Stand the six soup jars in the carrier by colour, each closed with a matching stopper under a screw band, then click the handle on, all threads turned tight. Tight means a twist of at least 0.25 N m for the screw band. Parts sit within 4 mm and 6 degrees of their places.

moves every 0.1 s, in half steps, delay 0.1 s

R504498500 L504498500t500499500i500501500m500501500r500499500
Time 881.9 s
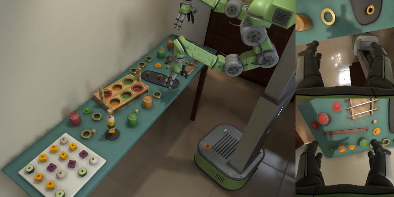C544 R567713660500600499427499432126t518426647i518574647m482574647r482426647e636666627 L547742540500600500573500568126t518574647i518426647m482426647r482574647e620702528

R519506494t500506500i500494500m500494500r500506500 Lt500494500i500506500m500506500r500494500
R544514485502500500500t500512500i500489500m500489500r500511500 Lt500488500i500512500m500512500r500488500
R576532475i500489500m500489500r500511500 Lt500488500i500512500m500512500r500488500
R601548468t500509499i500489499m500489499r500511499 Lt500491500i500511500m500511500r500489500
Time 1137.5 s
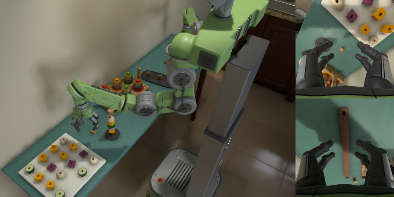C544 R576763672500600499572500430055t518464647i518535646m482535647r482464647e584687596 L428744451500600500400500492060t519538647i518462647m482462646r482538647e502702450

R502500500
hold
hold
hold
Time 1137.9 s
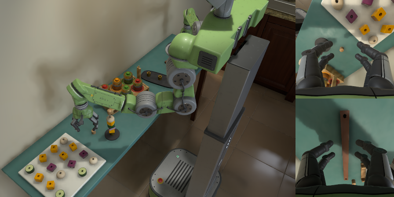C544 R577764673500600500573500431055t518464647i518535646m482535647r482464647e585687597 L428744451500600500400500492060t519538647i518462647m482462646r482538647e502702450

hold
R500498496
R497496494
R497496494
hold
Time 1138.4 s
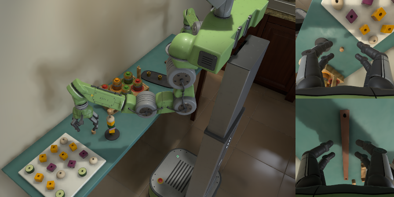C544 R576764672500600500573500431055t518464647i518535646m482535647r482464647e585687596 L428744451500600500400500492060t519538647i518462647m482462646r482538647e502702450

hold
Rt500501500i500499500m500499500r500501500
Rt500505500i500495500m500495500r500505500e498506498
hold
R500500496t500505500i500495500m500495500r500505500
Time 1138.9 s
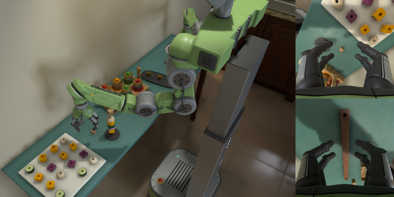C544 R576764672500600500573500431051t518466647i518533646m482533647r482466647e585688596 L428744451500600500400500492060t519538647i518462647m482462646r482538647e502703450

R499512494t500505500i500496500m500496500r500505500
R501530492t500508499i500489498m500489498r500512498
R501544494t500502500i500498500m500498500r500502500
R502544496
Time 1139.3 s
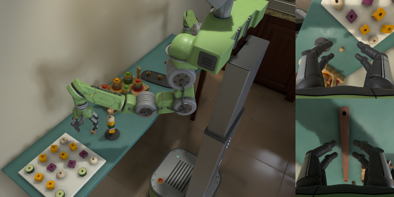C544 R576768671500600500573500431036t518474646i518526646m482526646r482474646e585690596 L428744451500600500400500492060t519538647i518462647m482462646r482538647e502703450

R502534498r500497501
R502520500502500500500
hold
R500500496
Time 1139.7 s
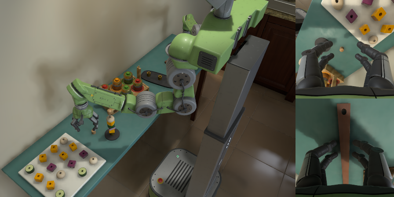C544 R576775671500600500573500431039t518472647i518528646m482528647r482472647e584693597 L428744451500600500400500492060t519538647i518462647m482462646r482538647e502703450

hold
hold
Rt500503500i500498500m500497500r500503500
Rt500508500i500492500m500492500r500509500
Rt500512500i500488500m500488500r500512500
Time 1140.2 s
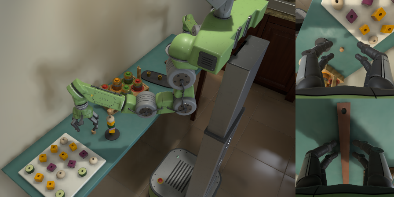C544 R576775671500600500573500431039t518473647i518528646m482528647r482473647e584693596 L428744451500600500400500492060t519538647i518462647m482462646r482538647e502703450

Rt500504499i500495499m500495499r500505499
Rt500515494i500479492m500479492r500521491
Rt500504499i500494498m500494498r500506498
Rt500515495i500480493m500480492r500521492
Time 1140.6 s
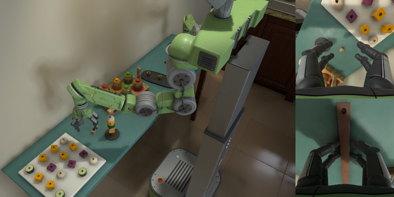C544 R576775671500600500573500431020t518482646i518518645m482518646r482482646e584693596 L428744451500600500400500492060t519538647i518462647m482462646r482538647e502703450

Rt500525488i500465482m500465481r500536481
Rt500533481i500456471m500456471r500545470
Rt500530483i500458474m500458474r500542474
Rt500528485i500461477m500460477r500539476
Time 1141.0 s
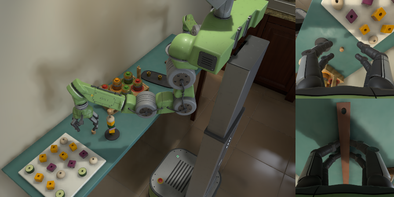C544 R576775671500600500573500431017t518484645i518517645m482517645r482484645e584693596 L428744451500600500400500492060t519538647i518462647m482462646r482538647e502703450

Rt500526486i500462478m500462478r500537478
Rt500526487i500463479m500463479r500536479
R500494498t500525487i500464480m500464480r500535480
R500480498
R497460494t500524488
R486436484
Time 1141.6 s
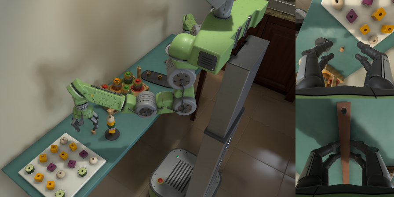C544 R576773671500600500573500431017t518484645i518517645m482517645r482484645e584693596 L428744451500600500400500492060t519538647i518462647m482462646r482538647e502703450

R470418471
R450412452
R432416436
R419428425
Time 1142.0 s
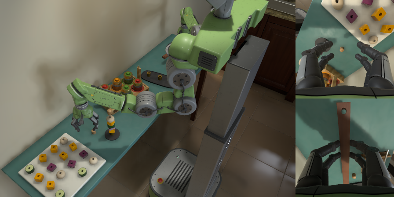C544 R569757665500600501573501431017t518484645i518517645m482517645r482484645e582690589 L428744451500600500400500492060t519538647i518462647m482462646r482538647e502703450

R414438420498502500500i500465481m500465481r500534481
R411448416
R411454414
R413460412
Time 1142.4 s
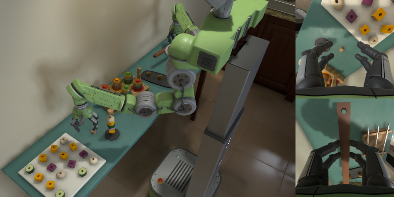C544 R551745649500600501572501431017t518484645i518517645m482517645r482484645e577689576 L428744451500600500400500492060t519538647i518462647m482462646r482538647e502703450

R413462410
R412466406498502500500
R412468406
R414472403
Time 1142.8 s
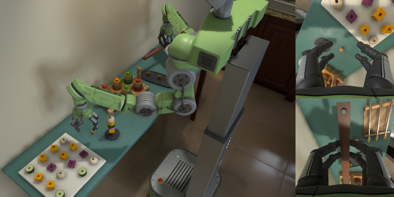C544 R533738630500600501572501430017t518484645i518517645m482517645r482484645e572688565 L428744451500600500400500492060t519538647i518462647m482462646r482538647e502703450

R414474403
R416478401
R418478401498502500500
R420480401
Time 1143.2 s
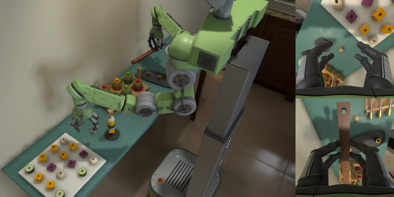C544 R515733611501600501571500430017t518484645i518517645m482517645r482484645e568688557 L428744451500600500400500492060t519538647i518462647m482462646r482538647e502703450

R421482399
R421484397
R423486396
R425486398
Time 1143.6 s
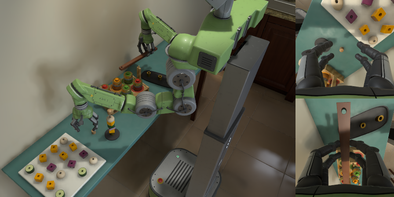C544 R499729590501600501571500429017t518484645i518517645m482517645r482484645e562688550 L428744451500600500400500492060t519538647i518462647m482462646r482538647e502703450

R427490396498502502500
R429494394
R433496395
R443500410
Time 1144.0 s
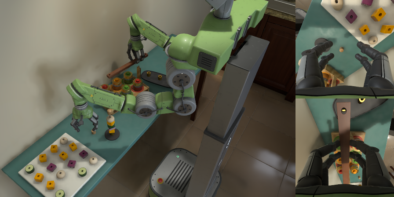C544 R483728568501600501570500429017t518484645i518517645m482517645r482484645e554688545 L427744451500600500400500492060t519538647i518462647m482462646r482538647e502703450

R458504431
R475508457
R489506477
R497504492e500500498
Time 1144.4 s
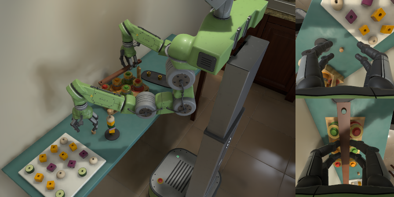C544 R475729555501600501570500429017t518484645i518517645m482517645r482484645e547688540 L427745451500600500400500492060t519538647i518462647m482462646r482538647e502703450

R502502500498500502500e500496500
Re500498502
hold
R502498500
